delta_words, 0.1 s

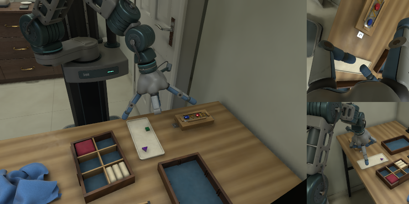R 48 435 538, 29 94 -16, 2 -17 -99, 21, tips 0 -20 128, 124 0 138, 0 20 128, -124 0 138. Camera 512, 4 59 81, 100 -6 0

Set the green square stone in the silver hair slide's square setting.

R left 21 down 17 near 8 tipaway 6 cw 3 tipleft 10 close 1t500500500i500500500m500500500r500500500
